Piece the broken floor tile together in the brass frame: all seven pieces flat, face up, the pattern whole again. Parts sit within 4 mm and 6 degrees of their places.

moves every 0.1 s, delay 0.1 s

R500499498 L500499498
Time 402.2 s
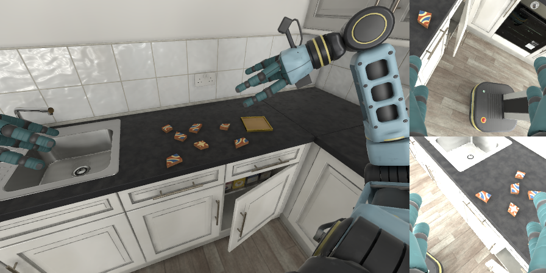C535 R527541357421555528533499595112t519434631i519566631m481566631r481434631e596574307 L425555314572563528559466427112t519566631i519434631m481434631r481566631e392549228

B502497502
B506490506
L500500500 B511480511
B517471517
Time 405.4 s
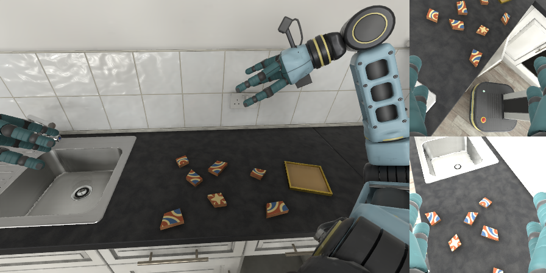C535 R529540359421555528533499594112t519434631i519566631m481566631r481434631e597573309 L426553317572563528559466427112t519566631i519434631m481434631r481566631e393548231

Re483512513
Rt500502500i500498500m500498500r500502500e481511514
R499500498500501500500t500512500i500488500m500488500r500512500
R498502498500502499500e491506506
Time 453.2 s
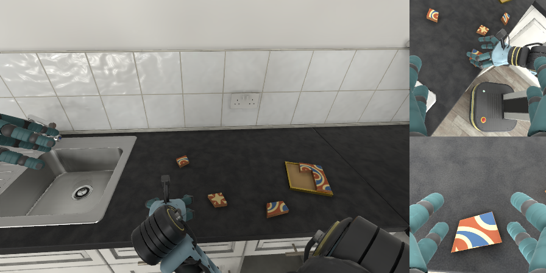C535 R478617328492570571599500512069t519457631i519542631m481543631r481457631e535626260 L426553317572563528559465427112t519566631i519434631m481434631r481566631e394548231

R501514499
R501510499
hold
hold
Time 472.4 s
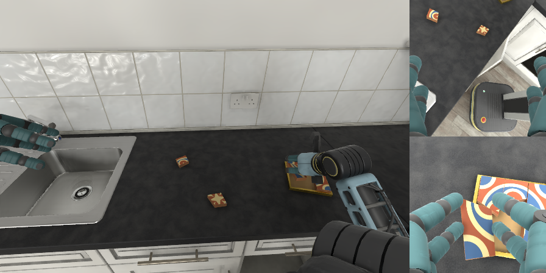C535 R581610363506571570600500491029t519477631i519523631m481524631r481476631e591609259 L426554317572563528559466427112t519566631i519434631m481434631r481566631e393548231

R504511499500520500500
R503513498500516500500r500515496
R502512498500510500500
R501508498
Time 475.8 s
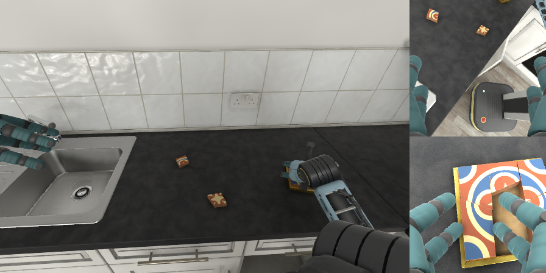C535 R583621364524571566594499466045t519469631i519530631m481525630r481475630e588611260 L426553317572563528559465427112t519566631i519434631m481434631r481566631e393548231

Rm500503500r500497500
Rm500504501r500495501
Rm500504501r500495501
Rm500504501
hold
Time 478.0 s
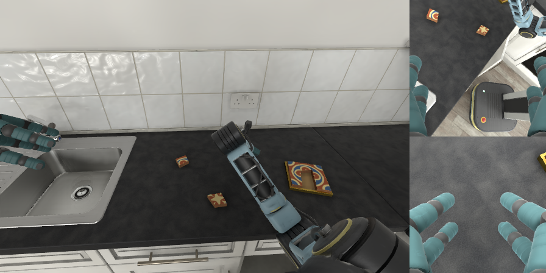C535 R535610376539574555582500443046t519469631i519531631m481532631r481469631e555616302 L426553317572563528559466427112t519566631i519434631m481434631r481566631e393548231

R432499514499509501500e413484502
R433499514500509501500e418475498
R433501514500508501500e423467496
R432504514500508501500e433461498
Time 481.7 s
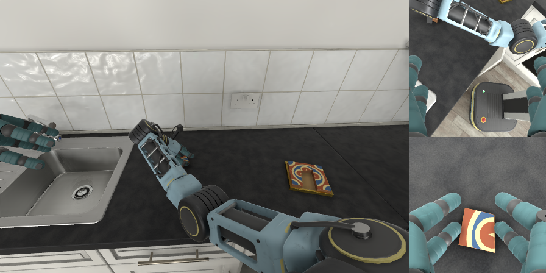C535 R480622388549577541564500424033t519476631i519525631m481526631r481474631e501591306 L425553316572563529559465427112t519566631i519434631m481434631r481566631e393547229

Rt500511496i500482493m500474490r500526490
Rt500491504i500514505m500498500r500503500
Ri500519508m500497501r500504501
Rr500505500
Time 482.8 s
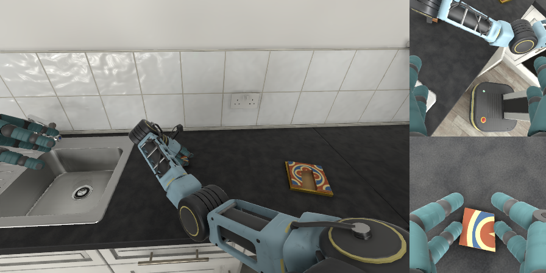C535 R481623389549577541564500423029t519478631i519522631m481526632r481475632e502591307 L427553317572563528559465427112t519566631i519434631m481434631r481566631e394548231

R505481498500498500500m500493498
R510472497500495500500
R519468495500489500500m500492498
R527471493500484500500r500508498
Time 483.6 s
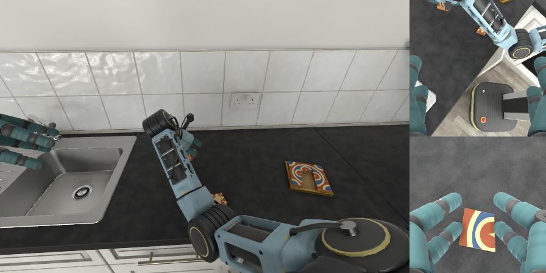C535 R491610386537578551581500441032t519476631i519524631m481526632r481475631e507603300 L425553316572563528559465427112t519566631i519434631m481434631r481566631e393547229

R539499489500476499500m500491497
R539499488500476499500m500490497r500509497e534525486
R539499489500476499500
R539499489500477500500m500490498r500510497
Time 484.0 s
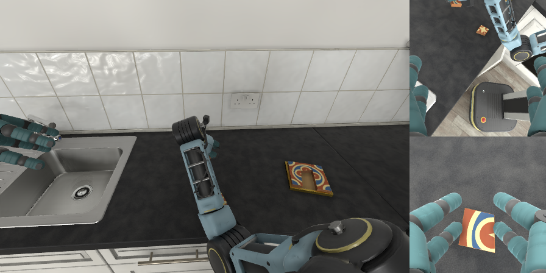C535 R505610383522577560594500466032t519476631i519524631m481525631r481474631e519614295 L427553317572563528559465427112t519566631i519434631m481434631r481566631e393548231

R539499489500477500500
R539499489500477500500m500490498
R539499488500477499500
R539499488500477499500m500489498r500511498
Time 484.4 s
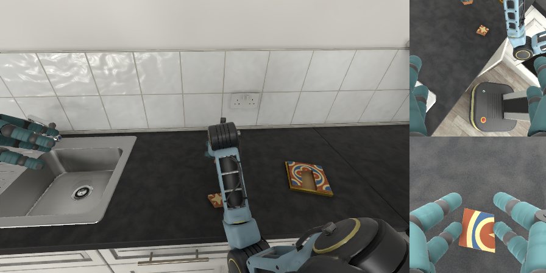C535 R518610380504577564600500494032t519476631i519524631m481525631r481474631e530620290 L427553317572563528559465427112t519566631i519434631m481434631r481566631e393548231

R539499488500476499500
R538499488500476500500r500511497e530504498
R538499488500476500500
R538499488500477500500m500488497r500512497
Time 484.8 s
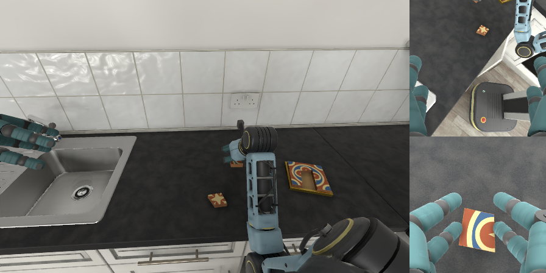C535 R530610376486577562598500522032t519476631i519524631m481525631r481475631e540623288 L426553317572563528559465427112t519566631i519434631m481434631r481566631e393548231

R538499488500477500500
R538499488500476500500e534497504
R538499488500476500500e545495502
R539499488500476500500m500487497r500512497e554492499
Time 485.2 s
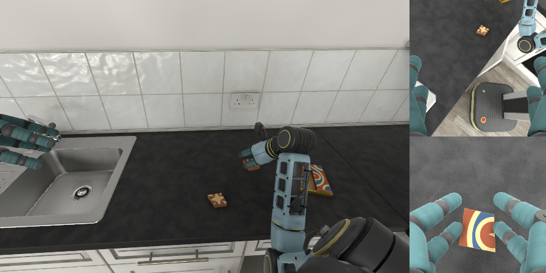C535 R543610372469577556588500548032t519476631i519524631m481526631r481475631e549623289 L426553317572563528559465427112t519566631i519434631m481434631r481566631e393548231

R539499488500476500500m500487496e557488496
R538498487500476500500e556484494
R538498487500476500500r500513497e554480493
R538498487500476500500m500486496e552477492
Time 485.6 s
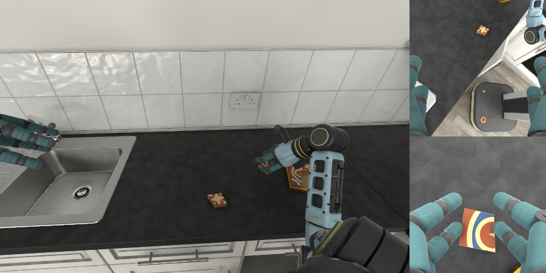C535 R556611368455577545570500571032t519476631i519524631m481525631r481475631e568619287 L426553317572563528559465427112t519566631i519434631m481434631r481566631e393548231

R538498487500476500500e549474493
R538498487500477500500e547471493
R538498487500477500500e543468494
R538499487500477500500r500514497e540465495
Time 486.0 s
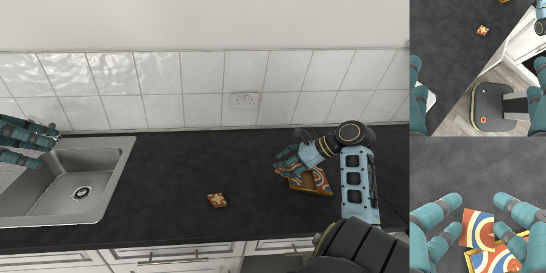C535 R569611363444577531547500588032t519476631i519524631m481525631r481475631e585611285 L426554317572563528559465427112t519566631i519434631m481434631r481566631e393548231

R537503487500476500500m500486496e536464497
R537507488500477500500r500514496e531464498
R532511489500480499500e524468499
R526513491501484499500m500485496r500515496e518474499
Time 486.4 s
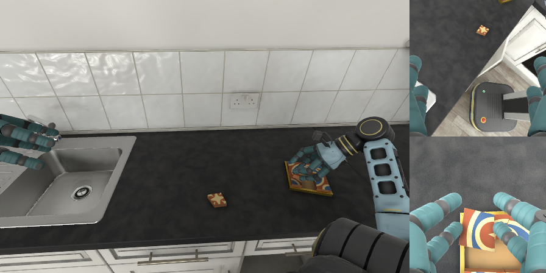C535 R582612359437577513521500598032t519476631i519524631m481525631r481475632e598599283 L426553317572563528559465427112t519566631i519434631m481434631r481566631e393548231

R516512494501490499500e512482499
R509509496e508488499
hold
hold
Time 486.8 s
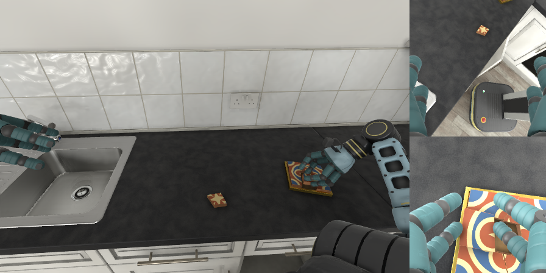C535 R588616357436577505506499600032t519476631i519524631m481525631r481475631e603592283 L426553317572563528559465427112t519566631i519434631m481434631r481566631e393548231

R500500499500500500500r500515495
Rm500484495
Rr500516495
hold
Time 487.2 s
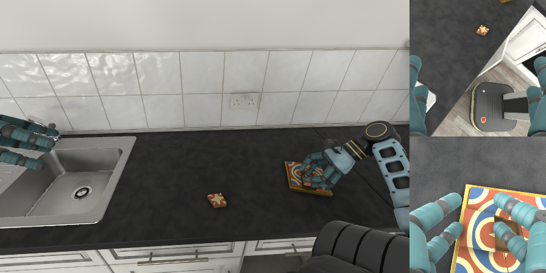C535 R589617357436577504506500600032t519476631i519524631m481525631r481475631e603591283 L426554317572563528559465427112t519566631i519434631m481434631r481566631e393548231

hold
R499498498
Rm500483495
R499498498
R499498498
hold
Rr500517495
hold
Rm500482495
Rt500498500i500502500m500484495r500515495
R500500499500501500500m500485495e503497498
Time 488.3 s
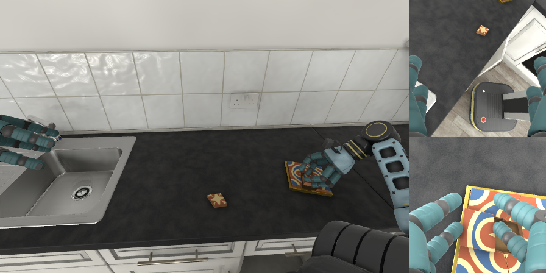C535 R588617356436577504506500600032t519476631i519524631m481525631r481475631e603592282 L426554317572563528559465427112t519566631i519434631m481434631r481566631e393548231

R500501499r500514495e504495497
R500502498e505494496
R500503498r500514496e503495497
R500504498
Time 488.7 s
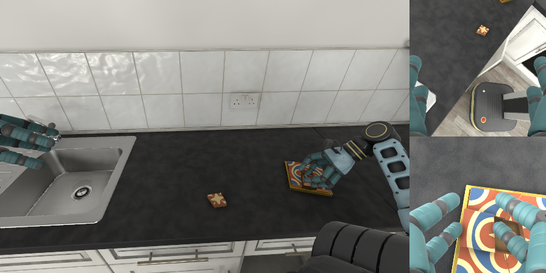C535 R588617356436577505507500600036t519474631i519526631m481525631r481475631e604590281 L426553317572563528559465427112t519566631i519434631m481434631r481566631e393548231

R500504499m500486496r500514496
R500505500500501499500
R500506500
R500505499m500487496
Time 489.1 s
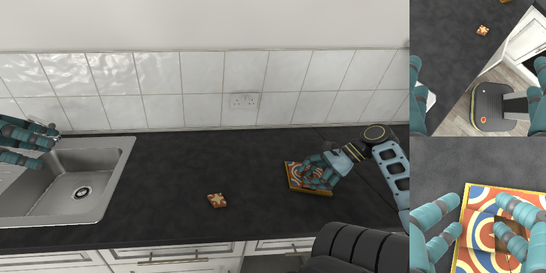C535 R589619357436577505507500600036t519474631i519526631m481525631r481475631e604590281 L426554317572563528559465427112t519566631i519434631m481434631r481566631e393548231

R500504498r500513497
R500503498
R500502497m500487496
Rm500488496
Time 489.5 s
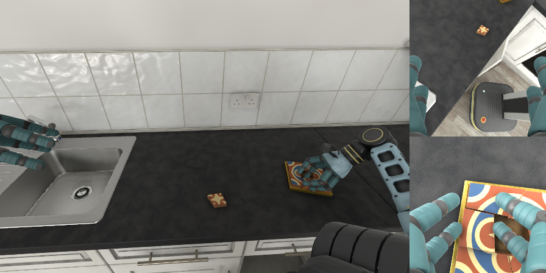C535 R589621356437577505508500600036t519474631i519526631m481525631r481474631e604590280 L426554317572563528559465427112t519566631i519434631m481434631r481566631e393548231

hold
hold
R500499498t500494500i500506500m500494498r500506498
Rt500493500i500507500m500496498r500504498
Rm500497498r500502498
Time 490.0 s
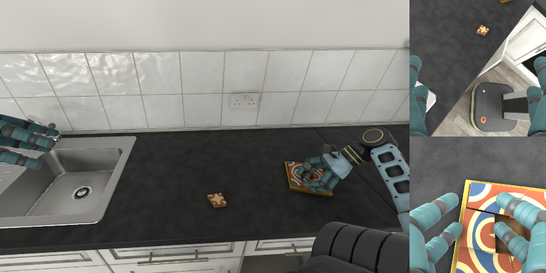C535 R589621356437577505508500600041t519471631i519528631m481526631r481475631e604591280 L426554317572563528559465427112t519566631i519434631m481434631r481566631e393548231

Rm500498499r500501499
Rm500499500r500500499
Rm500501500r500498500
Rm500501500r500497500
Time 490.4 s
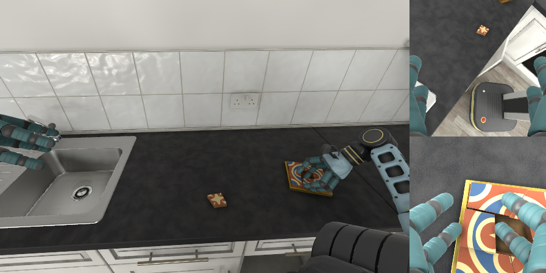C535 R589621356437577505508500600049t519467631i519532631m481527630r481474630e604591280 L426554317572563528559465427112t519566631i519434631m481434631r481566631e393548231

Rm500502500r500496501
R500499499m500503501r500495501
Rm500504501r500495501
Rm500504501
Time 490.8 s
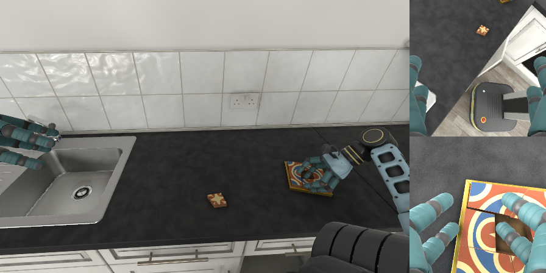C535 R589621356437577505508500600049t519467631i519533631m481529631r481470631e604591280 L426554317572563528559465427112t519566631i519434631m481434631r481566631e393548231

hold
hold
R500496499
R499492498
R494483497
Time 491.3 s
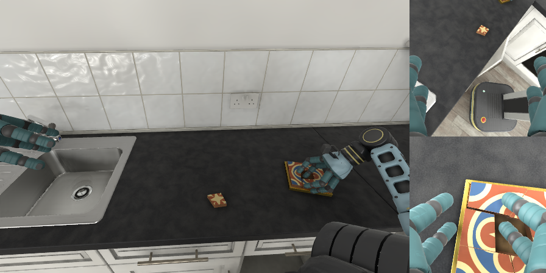C535 R589621356437577505508500600049t519467631i519533631m481532631r481467631e604591280 L426554317572563528559465427112t519566631i519434631m481434631r481566631e393548231

R487476496500499501500e505492498
R472473494500498502500e506491495
R457475491500496502500e504495494
R445483488500495502500e500502494
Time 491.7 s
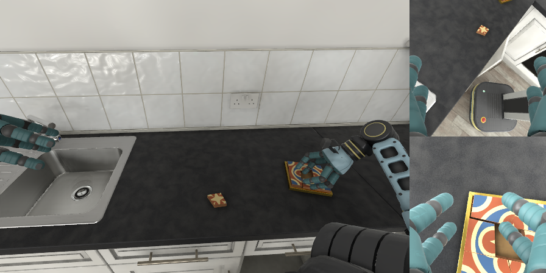C535 R585614355436577505507500600049t519467631i519533631m481533631r481467631e605589279 L426554317572563528559465427112t519566631i519434631m481434631r481566631e393548231

R438491487500495503500e497507495
R435496486500495503500e496508498
R434498486500495503500e496507501
R434499486500495503500e495507505
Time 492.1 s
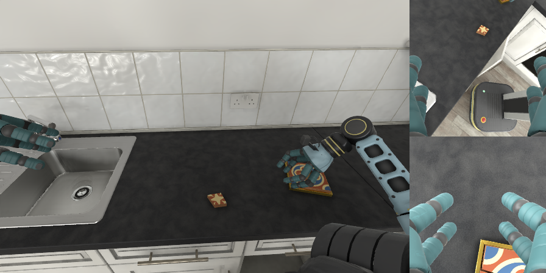C535 R565610352435576501502500600049t519467631i519533631m481533631r481467631e605590278 L426554317572563528559465427112t519566631i519434631m481434631r481566631e393548231

R434499486500495504500e493509509
R434499486500494504500
R434499486500494504500
R434502486500495503500
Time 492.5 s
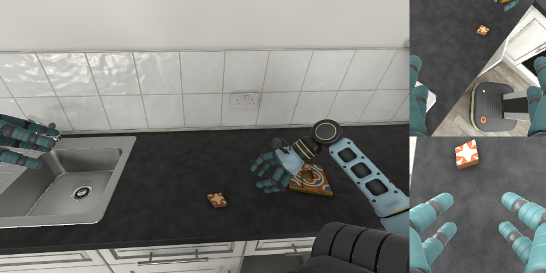C535 R542610347433574497496500600049t519467631i519533631m481533631r481467631e603592280 L426554317572563528559465427112t519566631i519434631m481434631r481566631e393548231

R435506486500495503500
R438509487500495503500
R445512488500496503500
R460510491
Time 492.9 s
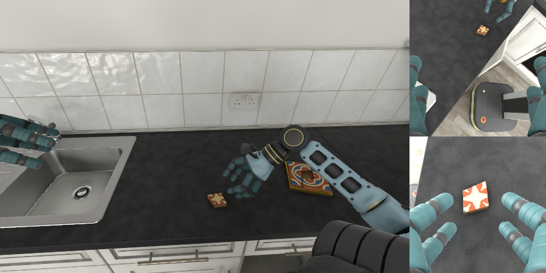C535 R520612343431572492489500599049t519467631i519533631m481533631r481467631e602591287 L426553317572563528559466427112t519566631i519434631m481434631r481566631e393548231

R475507494501498502500
R488503496
hold
hold
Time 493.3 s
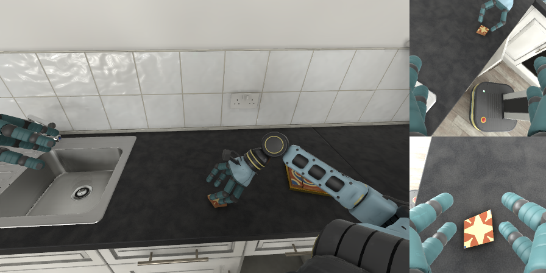C535 R509615341430571490486500599049t519467631i519533631m481533631r481467631e601590292 L426553317572563528559465427112t519566631i519434631m481434631r481566631e393548231

hold
R500504500t500497500i500503500m500503500r500497500
R500509500e501498501
R500515500500501500500
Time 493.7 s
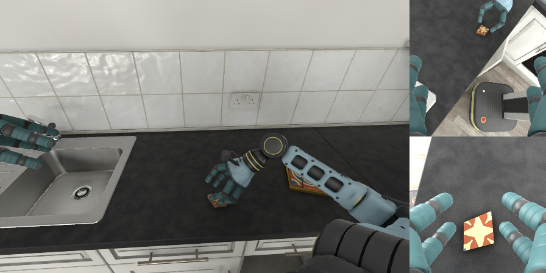C535 R509616341430571490486500599052t519466631i519534631m481534631r481466631e600590292 L426553317572563528559465427112t519566631i519434631m481434631r481566631e393548231

R500518500
R500517499
R500513499
hold
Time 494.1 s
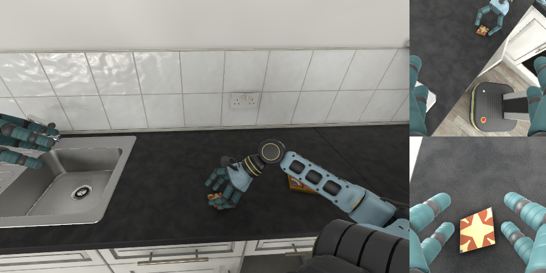C535 R509621341430571491487500599055t519464631i519535631m481535631r481464631e601590291 L426553317572563528559465427112t519566631i519434631m481434631r481566631e393548231

hold
R500500499
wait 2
Rt500512500i500488500m500488500r500512500
hold
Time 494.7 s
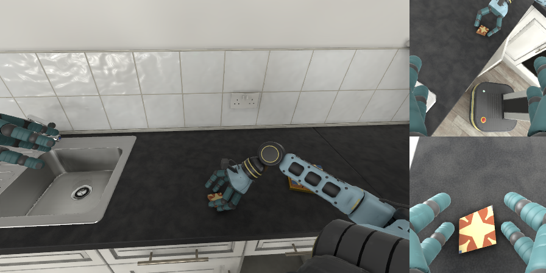C535 R509623341430571491487500599055t519464631i519535631m481535631r481464631e600591291 L426553317572563528559465427112t519566631i519434631m481434631r481566631e393548231

Rt500502499i500496499m500496499r500504499
Rt500510497i500483495m500483495r500517495
Rt500518494i500472489m500471489r500529489
Rt500524491i500466484m500463483r500537484
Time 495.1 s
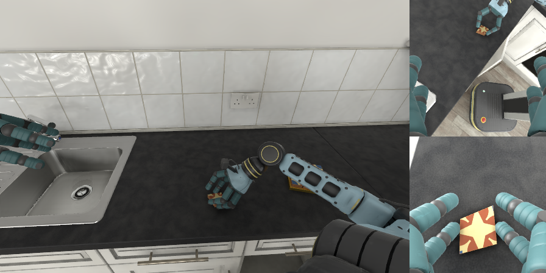C535 R509623341430571491487500599035t519474630i519525630m481527631r481473631e600591291 L426553317572563528559465427112t519566631i519434631m481434631r481566631e393548231

Rt500514495i500479490m500467486r500533486
Rt500487506i500520508m500497501r500503501
Rt500486506r500504501
Rm500496501
